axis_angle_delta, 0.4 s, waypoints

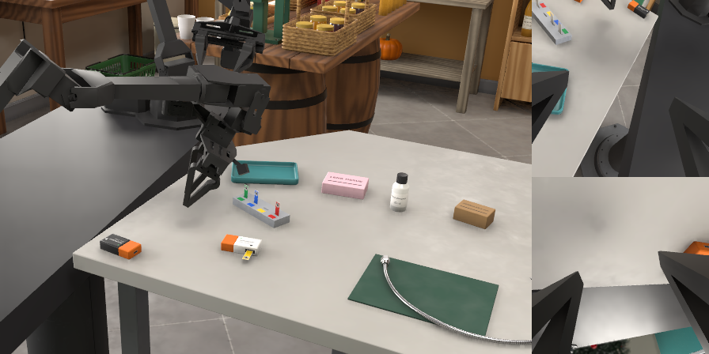R 331 -111 64, -46 -23 -86, 34 -94 7, 50. L 262 210 184, 6 -86 -51, -99 -13 10, 66. Camera 723 -1045 553, -25 88 -41, 96 29 4

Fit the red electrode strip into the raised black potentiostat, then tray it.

right position: -1.9 -9.2 -0.6; rotation: 0.01 -0.01 -1.00 25.8
left position: 0.0 0.0 0.0
